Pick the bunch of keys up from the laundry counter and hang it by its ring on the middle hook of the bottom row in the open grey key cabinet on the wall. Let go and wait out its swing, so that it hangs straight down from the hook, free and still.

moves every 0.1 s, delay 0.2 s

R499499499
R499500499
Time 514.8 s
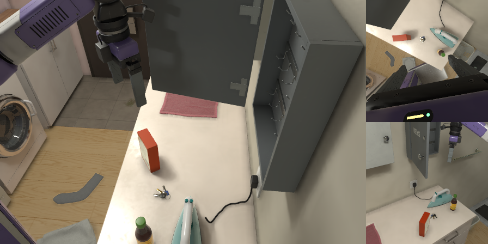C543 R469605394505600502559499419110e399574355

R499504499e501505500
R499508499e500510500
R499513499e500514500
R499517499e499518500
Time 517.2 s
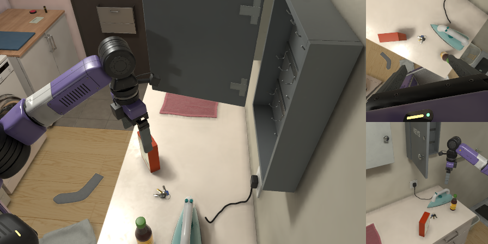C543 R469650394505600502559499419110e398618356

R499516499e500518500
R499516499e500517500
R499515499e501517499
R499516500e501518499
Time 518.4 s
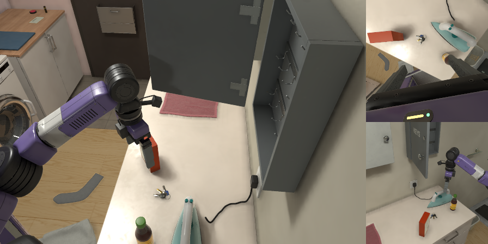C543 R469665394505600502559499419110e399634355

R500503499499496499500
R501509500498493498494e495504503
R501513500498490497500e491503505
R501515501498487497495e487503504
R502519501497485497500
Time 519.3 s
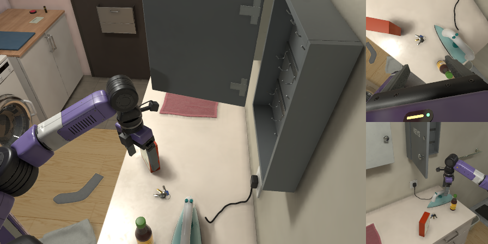C543 R470677395511599498581490443095e393640358

R502522503497482500495
R504522503498483500500
R503522503499482501495
R503521503499482501500
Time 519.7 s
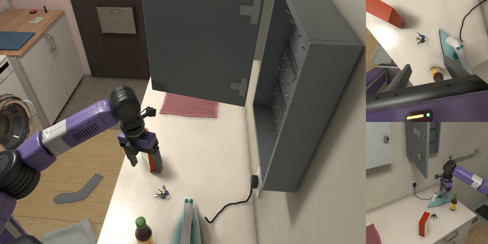C543 R472689396512599497595487471086e392646360

R504521504499482502496
R504521505500482502500
R504521504500482503495
R504521504501482503500
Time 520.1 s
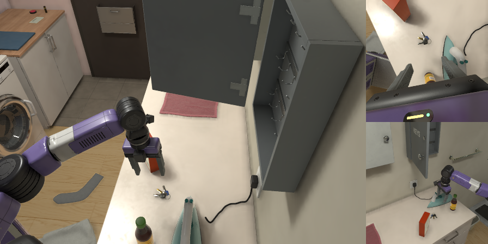C543 R474699398510599499599490499077e394650360

R504520505502483503496
R503519506502483504500
R505519505502482504500
R505520506503482504500
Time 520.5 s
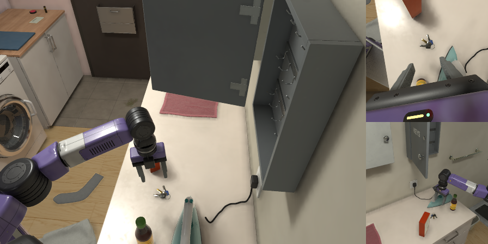C543 R476708401505600502597494523068e399654359

R504519506503483504500
R504518506504483504500
R504517506505484504497
R504515506505485504500
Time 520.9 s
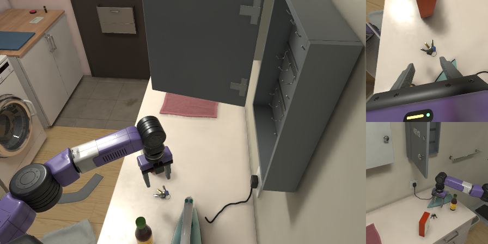C543 R478717404498600506587499548068e408657356

R504514505504486504500
R503512504504488503500
R502509503504491503500
R502506504504493502500
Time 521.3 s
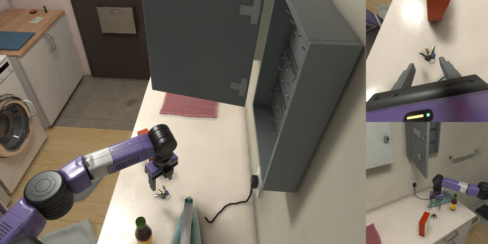C543 R481725406489599510574501567065e417660352

R502505502503494502500
R500502501
R499500500501499500500
hold
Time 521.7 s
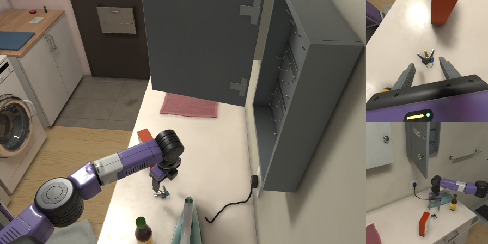C543 R481728408484598514566500575065e422662349

hold
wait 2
R499498499
R499497499
hold
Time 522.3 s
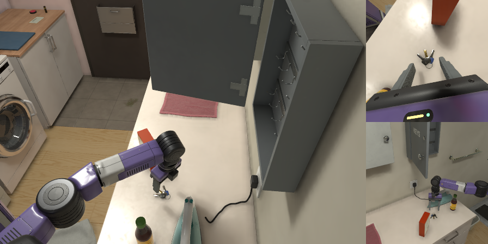C543 R481728408485598514566500575065e422662349

hold
hold
R497507501
R496515502
R494521503500499500500
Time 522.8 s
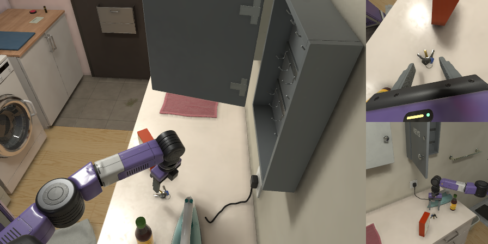C543 R481729408485598514566500575065e421662350

R493523504
R495520504500499500500
R497514502
R498510500
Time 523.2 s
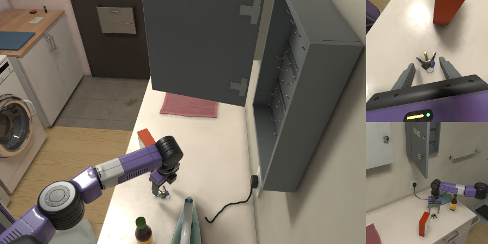C543 R479739410484598514565500576065e421667350

R498506500
R499502500
hold
hold
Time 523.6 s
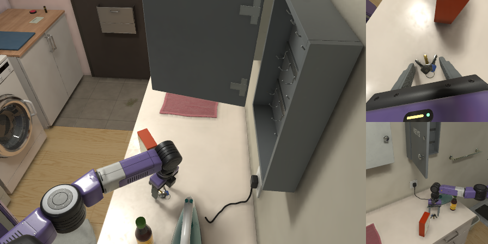C543 R479743410484598514565500576065e421669350

hold
R500499498498500497500
R501499497496500495500
R501500498495500495500
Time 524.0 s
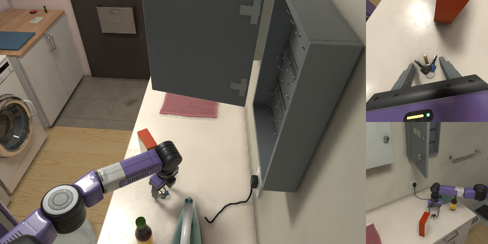C543 R479743410486598513565500576065e420669350

R502501497495500495500
R502501497496500495500
R501500498497501496500
hold
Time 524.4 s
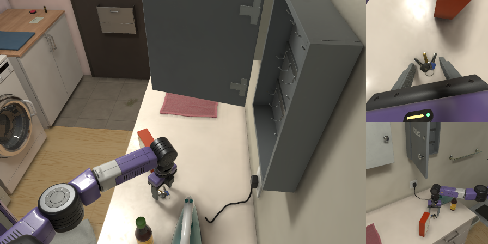C543 R480744409493600506565500576065e418670351

hold
hold
R499499499
R499501499
R499503499
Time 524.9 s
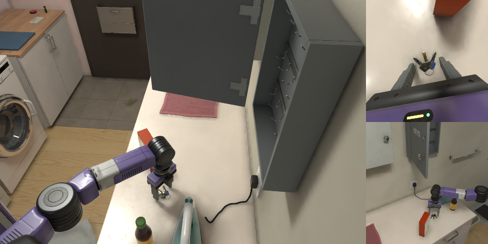C543 R480744409495600504566500575065e417670352

R500503498
R500503498
R500502498
R500502498
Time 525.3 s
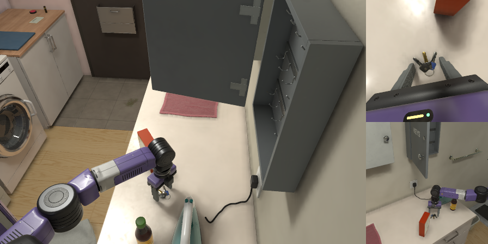C543 R480746409495600504566500575065e418671352

R500503498
R500502499
R499499499500500500460
R499498499500500500460
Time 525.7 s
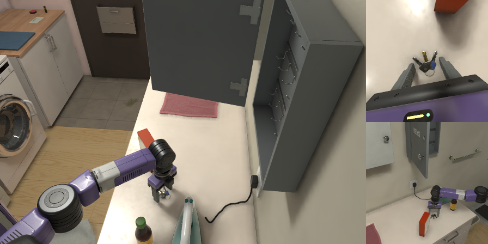C543 R480747408495600504566500575065e418672351

R499499500500500500460
R499499500500500500460
R499499499500500500460
R499499499500500500460
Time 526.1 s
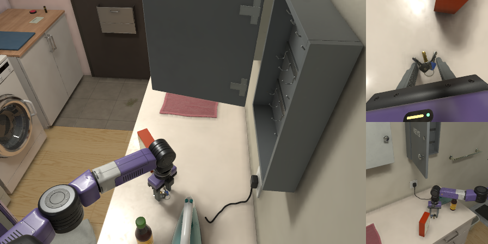C543 R480747408495600504566500575050e418672351

R499498499500500500490
R499494499500500500490
R499489499500500499490
R500480499499499497500
R502472498498498495500
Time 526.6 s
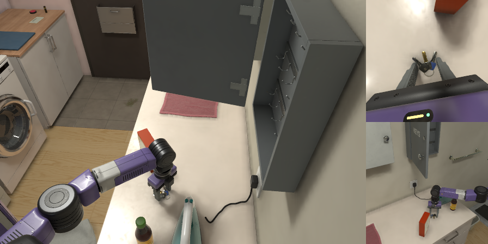C543 R480745408495600504566500575050e417671352

R505464496496497491500
R509458493494496488500
R510459492494496487500
R510465493494496486500
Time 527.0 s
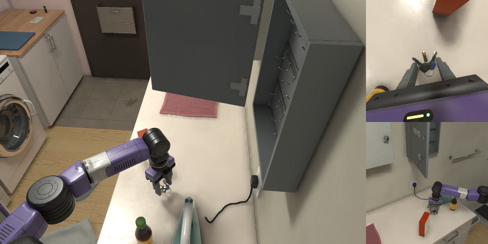C543 R483730407508600499562496578050e409665356

R508473494495497489500
R506481495496498492500
R503489497
R500496499499499499500
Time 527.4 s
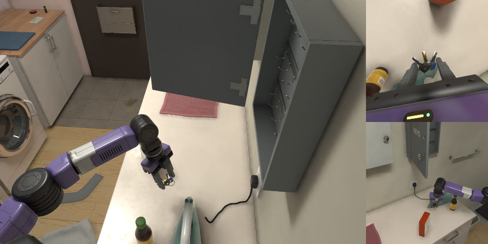C543 R487717404525596492557492582050e402662359

hold
hold
R499490499499499497500
R500480499498497493500
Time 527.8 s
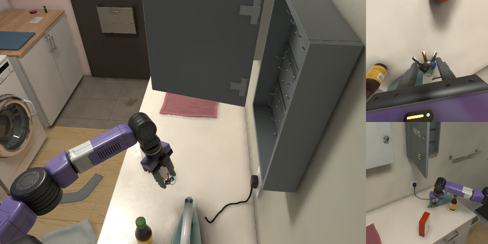C543 R487717404526596492556492582050e402662359

R501473499497496491500
R503468498495496489500
R504462497494495487500
R506457496494494485500
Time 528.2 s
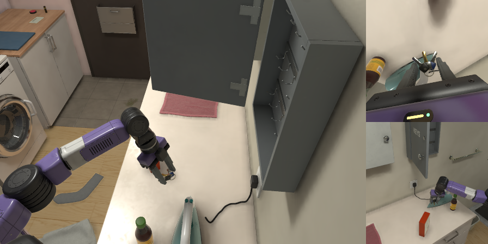C543 R488704404541591489549489586050e395660361

R509453495493494484500
R511452493493494484500
R513452492493494485500
R515451490493495485500
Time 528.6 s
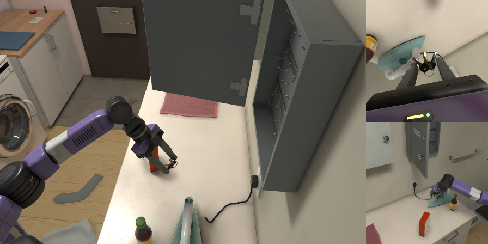C543 R492687402560579486539487591050e387659363

R517450489493495484500
R518450488493495484500
R520450486494495484500
R522450485494495485500
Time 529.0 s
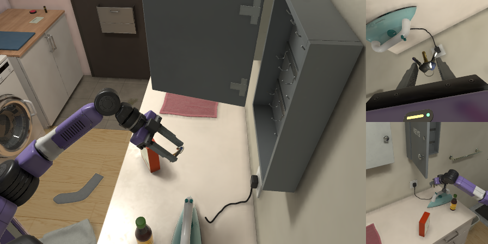C543 R501662397579559484527489596050e384658363

R523451485493495485500
R524452484494496485500e509503499
R524453484494497486500e513501498
R525454483494497486500e512500497
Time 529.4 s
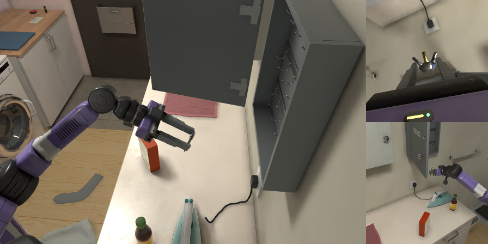C543 R511644391590541485519493598050e386658363

R525455482495497486500e513500497
R525456483495497487500
R524461484496497489500
R524468486496497490500
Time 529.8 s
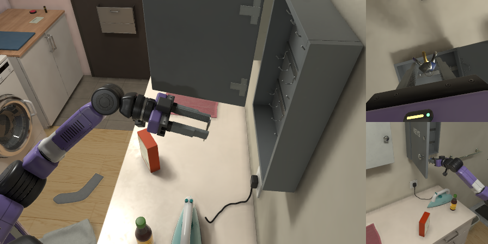C543 R522624384597521487514498599050e393657361

R524478489497498492500
R524488492498499494500
R522494495499499496500
R517497497499499498500
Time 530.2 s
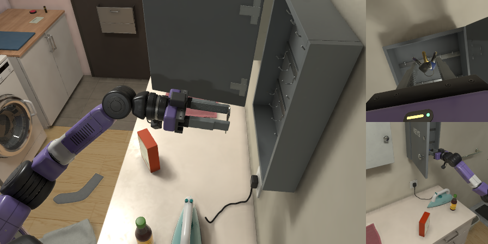C543 R535614380599508489511501599050e401655359

R509498499
R502499499
hold
hold
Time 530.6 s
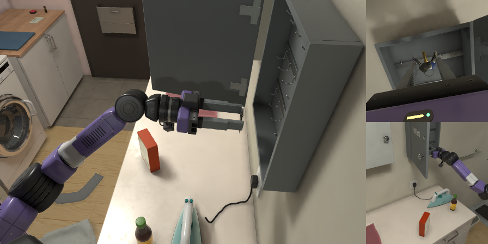C543 R539614379599507490510501599050e405655357

R505501498
R512504497
R519507495
R522508495
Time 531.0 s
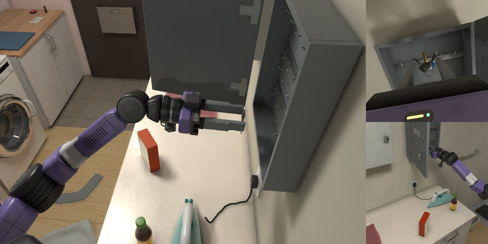C543 R542615379599507489510501599050e408655356

R523507495
R522505496
R519502496
R515500497
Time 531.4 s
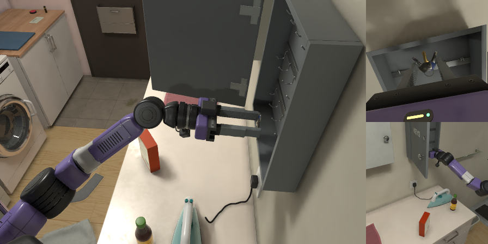C543 R552619377599507489511501599050e417655352

R510501498
R507502498
R505502499
R504501498
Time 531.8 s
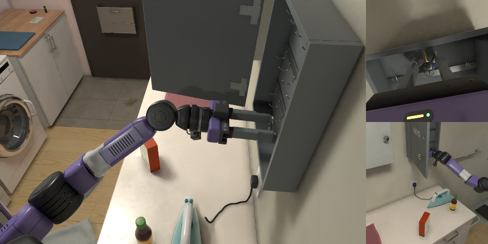C543 R558621377599507490510501599050e422653348

R502501499
R501501499
R500501499
hold
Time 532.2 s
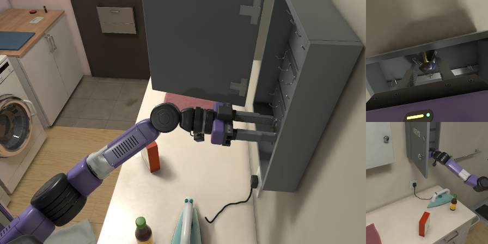C543 R560622376599507490510501599050e424654347

hold
R499499499
hold
R499499499500500500515
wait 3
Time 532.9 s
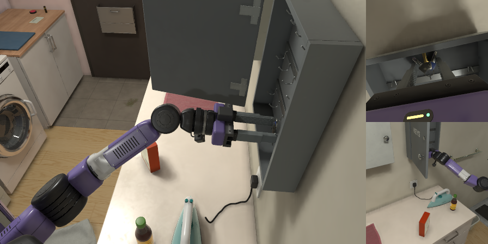C543 R560622376599507490510501599056e424654347

hold
hold
R496498500
R492498500
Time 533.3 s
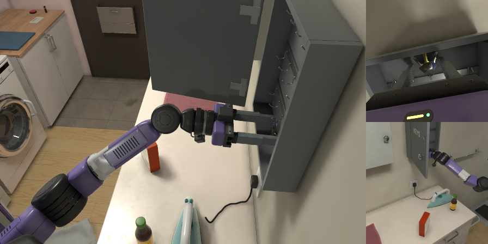C543 R560622376599507490510501599065e424654347

R488498501
R485497500
R479497502
R471498502
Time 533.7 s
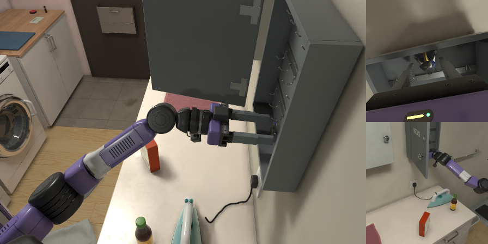C543 R555622377599507490510501599065e419656351

R466498503
R465498503
R467498502
R471498502
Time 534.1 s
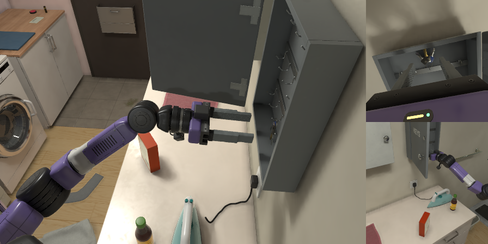C543 R542622378599507490510501600065e405659357

R477498502
R481498501
R487498500e493507502
Re499505500
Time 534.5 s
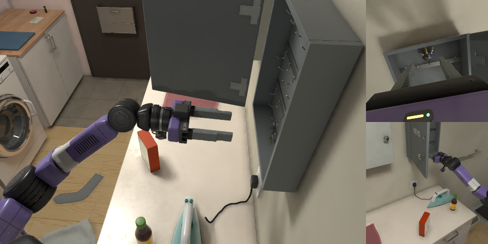C543 R531622379599507490510501599065e396662361

hold
hold
hold
hold
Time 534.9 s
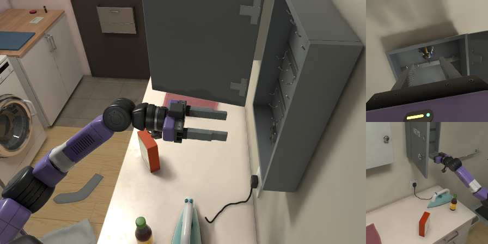C543 R530622380599507490510501599065e395663361

hold
hold
hold
hold
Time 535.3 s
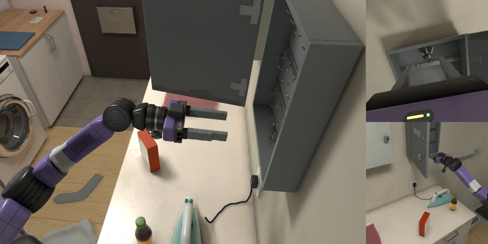C543 R530622380599507490510501599065e395663361

hold
hold
hold
hold
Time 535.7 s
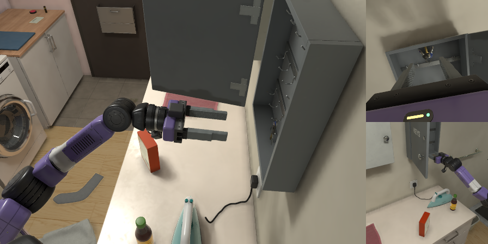C543 R530622380599507490510501599065e395663361

hold
hold
hold
hold
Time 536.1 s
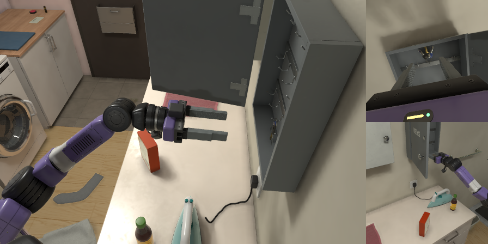C543 R530622380599507490510501599065e395663361

hold
hold
hold
hold
